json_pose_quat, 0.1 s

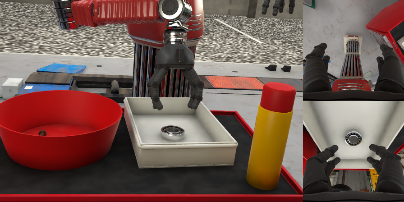R 459 -561 1096, 24 -19 -95, 61 79 0, 76, tips 19 -45 146, 18 47 146, -18 44 147, -18 -45 147. L 472 -8 1307, 0 0 -100, 0 -100 0, 126, tips 18 74 147, 18 -74 147, -18 -74 147, -18 74 147. Camera 953 -1291 1413, -58 74 -34, 77 63 7
{"right": {"position": [0.459, -0.561, 1.096], "rotation": [0.147, 0.319, 0.935, -0.050], "gripper": 0.076, "thumb": [0.019, -0.045, 0.146], "index": [0.018, 0.047, 0.146], "middle": [-0.018, 0.044, 0.147], "ring": [-0.018, -0.045, 0.147]}, "left": {"position": [0.472, -0.008, 1.307], "rotation": [0.000, -1.000, 0.000, 0.001], "gripper": 0.126, "thumb": [0.018, 0.074, 0.147], "index": [0.018, -0.074, 0.147], "middle": [-0.018, -0.074, 0.147], "ring": [-0.018, 0.074, 0.147]}}

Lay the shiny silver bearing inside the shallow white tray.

{"right": {"position": [0.449, -0.553, 1.124], "gripper": 0.074, "index": [0.018, 0.045, 0.147]}, "left": {"rotation": [0.000, -1.000, 0.000, 0.000]}}
